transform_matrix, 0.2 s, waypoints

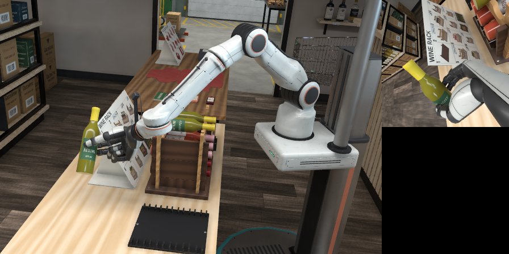R 854 73 229, 95 -10 -31, -28 -71 -65, 50, tips 20 30 176, 33 101 178, 9 100 177, -14 61 79, -31 60 72. Base. Camera 796 1380 897, -20 -89 -41, -98 19 6
matrix: 0.154 -0.282 0.947 0.854 -0.702 -0.706 -0.096 0.073 0.695 -0.650 -0.307 0.229; gripper: 0.050; thumb: 0.020 0.030 0.176; index: 0.033 0.101 0.178; middle: 0.009 0.100 0.177; ring: -0.014 0.061 0.079; little: -0.031 0.060 0.072
base: 0.000 0.000 0.000

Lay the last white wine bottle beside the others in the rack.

matrix: -0.093 -0.446 0.890 0.800 -0.894 -0.356 -0.272 0.051 0.438 -0.821 -0.365 0.272; gripper: 0.035; thumb: 0.027 0.070 0.164; index: 0.032 0.079 0.173; middle: 0.008 0.080 0.170; ring: -0.014 0.062 0.079
